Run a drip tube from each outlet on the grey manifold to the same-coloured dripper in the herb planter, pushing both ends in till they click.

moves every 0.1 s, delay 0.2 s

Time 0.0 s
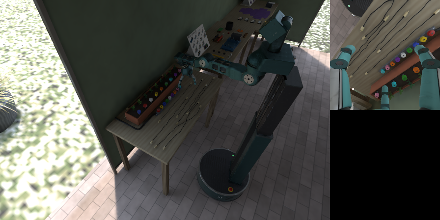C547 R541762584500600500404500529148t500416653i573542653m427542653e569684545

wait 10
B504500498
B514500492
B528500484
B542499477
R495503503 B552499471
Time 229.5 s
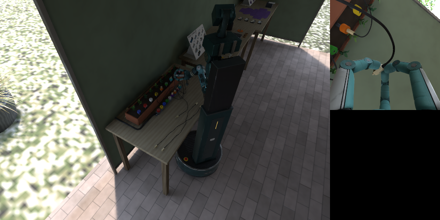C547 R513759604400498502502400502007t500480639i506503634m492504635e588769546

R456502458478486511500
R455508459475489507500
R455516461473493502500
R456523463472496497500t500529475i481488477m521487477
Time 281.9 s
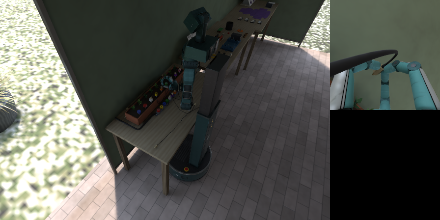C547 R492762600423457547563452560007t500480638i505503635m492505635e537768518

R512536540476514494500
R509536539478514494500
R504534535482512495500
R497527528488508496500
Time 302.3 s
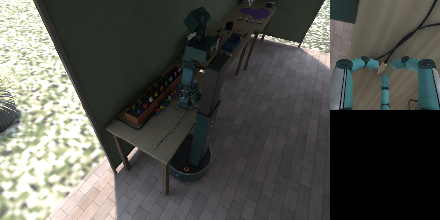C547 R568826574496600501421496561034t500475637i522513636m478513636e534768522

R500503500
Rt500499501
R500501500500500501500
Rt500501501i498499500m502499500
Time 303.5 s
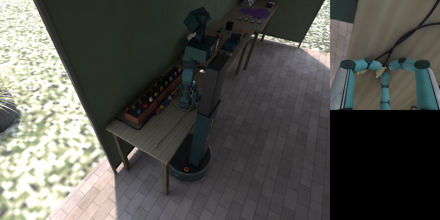C547 R568829574499600499421500561021t500481636i516509636m484509636e535768522

Ri496498500m504498500
Ri496498500m504497500
Ri496498500m504497500
Ri496498500m505497500
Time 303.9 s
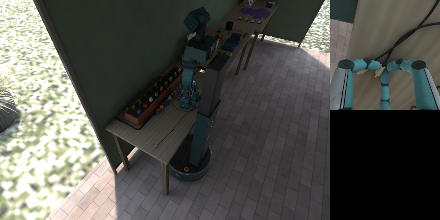C547 R568829574499600499421500561016t500479636i512507636m488507637e535768522

Ri496498500m505497500
Ri496497500m505497499
Rt500506498i495497496m506497495
Rt500514492i486492486m516491484
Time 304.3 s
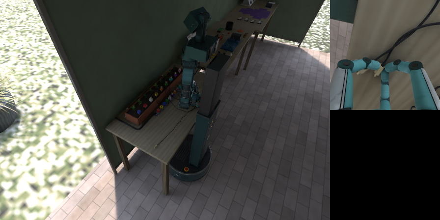C547 R568829574499600499421500561010t500478636i508504637m492505638e535768522

Rt500522485i478487474m524486472
R500500500t500523482i476486471m526485469
R500498500500500501500t500524482i476486471m527485470
R500495500501500502500m527485471
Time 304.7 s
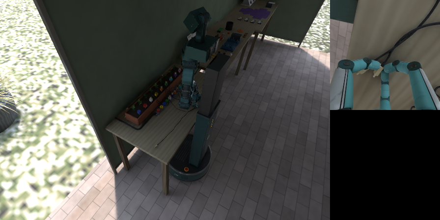C547 R568829574499600499421500561007t500479637i505503636m493504636e535768522

R500489500503501503500t500525482i476486471m528484470
R500484500505501505500t500522484i478487475m525485474
R500479500506501507500t500520487i481489480m522487479
R501478500506501507500
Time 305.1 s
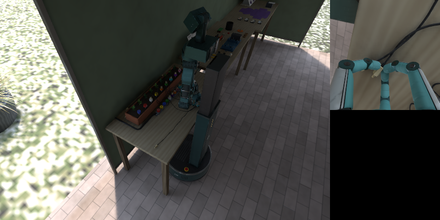C547 R568826574497600501421497561006t500480637i504502636m493504636e534768522

R500485500503500505500
R500495500501500502500
hold
hold
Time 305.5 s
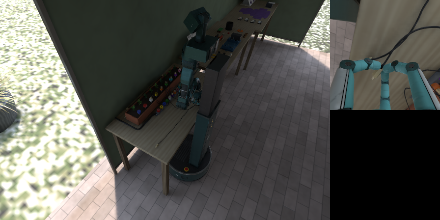C547 R567818574488599509422485561005t500481638i504502637m493504637e530768522

R500500500
hold
Rt500517487i481489479m524486478
hold
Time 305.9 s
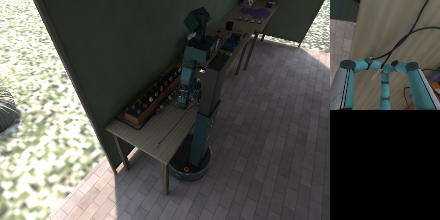C547 R567818574488599509423485561003t500484637i504502636m493504637e530768522

Rt500517486
hold
R501499500
R507494502499496495500
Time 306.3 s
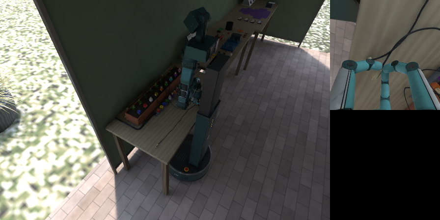C547 R567818574488599509423485561002t500484638i504502637m493504637e530768522

R515488505497491490500
R520482509495486485500
R522477511494483482500
R518473514493480481500
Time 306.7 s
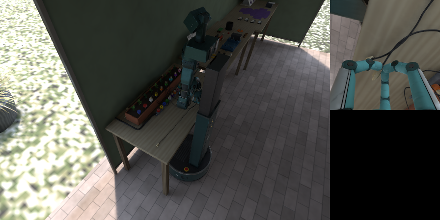C547 R571816575494600506418492557002t500484638i504502637m493504637e532768523

R513472515493479481500
R506472517492479482500
R500472518492478483500t500519484i478487476m526485475
R494473519491478484500t500521482i476486472m528484471
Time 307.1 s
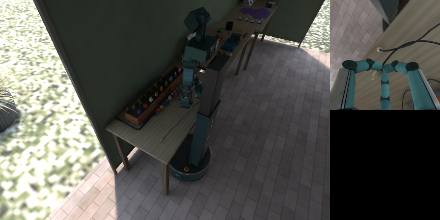C547 R579805580520598498407519532002t500484638i504502637m493504637e537769525

R488475518491478484500t500523479i475485468m529483467
R482478517492477485500
R477480517492476486500t500519482m529483468
R473482515491476486500t500517485
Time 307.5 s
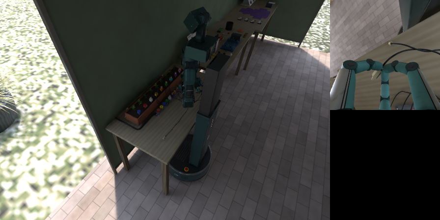C547 R578794588544590496410544498000t500488636i504502637m493504637e542770527

R470485512491476487500
R479491507494484492500
R492497503t500517484
hold
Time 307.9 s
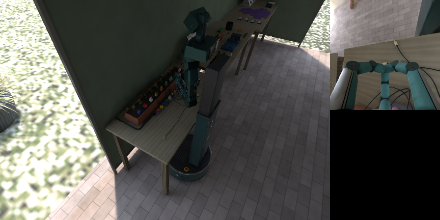C547 R567785594562579504428558463000t500492635i504502637m493504637e547770529

R500500500500500500500t500516484i475486469m528484469
Rt500512487i479488475m524486475
Rt500509490i483490480m520488480
Rt500505493i487493486m516491486
